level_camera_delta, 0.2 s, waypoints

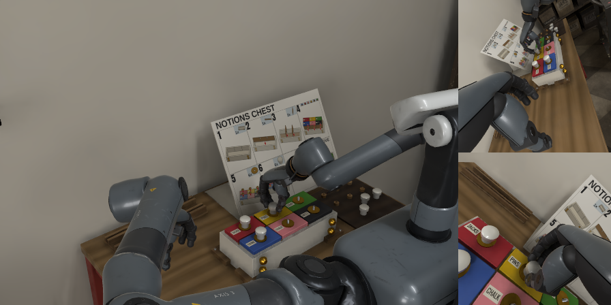R 116 818 1136, 0 100 0, -67 0 74, 19, tips 14 29 123, 25 63 124, 6 65 124, -13 41 60. L -112 727 845, 0 100 1, -43 0 -90, 66, tips 17 -6 124, 27 -88 125, 6 -88 125, -13 -40 67. Base. Camera 936, 0 50 87, 100 0 0

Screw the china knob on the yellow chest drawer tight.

R500501501500524499485t507528489i499488496m500486494r500500498 L500500501500500500501t500500500i501499500r500500500 B500500500
